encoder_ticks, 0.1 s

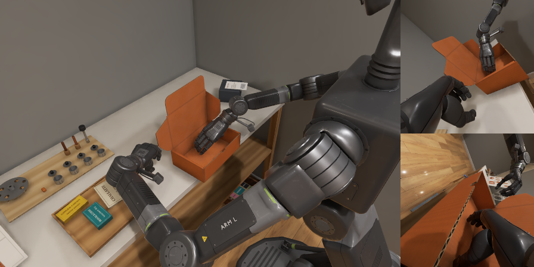R joints 48 30 -71 83 72 -37 -62, 506 -42 837, 45 5 -89, -6 100 3, 89, tips 14 -6 124, 21 99 125, 4 98 125, -13 99 122, -27 96 106. L joints 33 42 -27 78 100 -60 -72, 526 232 938, 26 -32 -91, -32 86 -39, 28, tips 15 -24 124, 21 -67 126, 4 -68 125, -12 -67 121, -27 -69 109. Torso joints 381. Base. Camera -68 613 1639, 53 -56 -64, -75 -66 -5
2591,2388,1244,2987,2863,1622,1339,89,14,-6,124,21,99,125,4,98,125,-13,99,122,-27,96,106,2420,2525,1739,2938,3189,1360,1232,28,15,-24,124,21,-67,126,4,-68,125,-12,-67,121,-27,-69,109,381,0,0,2048

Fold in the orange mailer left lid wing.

2583,2378,1238,2959,2876,1626,1315,74,21,3,125,25,100,125,4,98,125,-13,99,122,-28,98,105,2495,2461,1733,2806,3184,1343,1182,21,15,-30,123,21,-63,125,4,-66,125,-12,-67,121,-27,-68,109,380,0,0,2048
